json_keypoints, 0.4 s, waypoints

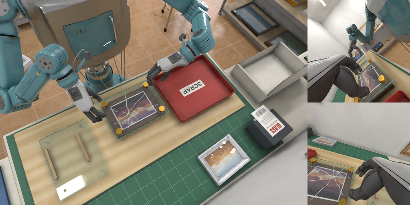R 440 -109 129, 5 39 -92, 96 -27 -6, 49, tips 15 15 124, 24 78 126, 7 80 125. L 439 129 129, 2 -40 -92, -1 92 -40, 49, tips 15 -15 124, 24 -78 126, 6 -79 125. Base. Camera 770 -130 768, -35 28 -89, 51 86 6
{"right": {"points": [433.9, -155.1, 239.8, 407.1, -99.4, 131.3, 473.7, -117.8, 127.5], "thumb": [15.3, 14.6, 124.4], "index": [23.8, 77.9, 125.6], "middle": [6.6, 79.6, 125.4]}, "left": {"points": [436.7, 176.9, 239.5, 439.1, 161.2, 115.6, 439.7, 97.7, 143.0], "thumb": [15.3, -14.5, 124.4], "index": [23.8, -77.9, 125.6], "middle": [5.9, -79.4, 125.4]}, "base": [0.0, 0.0, 0.000]}

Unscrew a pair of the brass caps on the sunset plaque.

{"right": {"points": [424.2, -129.3, 235.4, 404.1, -89.5, 121.1, 450.3, -111.0, 116.9], "thumb": [16.3, 29.3, 122.5], "index": [22.8, 68.5, 124.6], "middle": [6.4, 69.6, 123.4]}, "left": {"points": [425.6, 151.4, 235.6, 444.5, 141.5, 114.8, 412.6, 102.2, 123.9], "thumb": [16.4, -29.3, 122.5], "index": [22.8, -68.5, 124.6], "middle": [6.6, -70.4, 123.3]}, "base": [-0.2, 0.1, 0.000]}
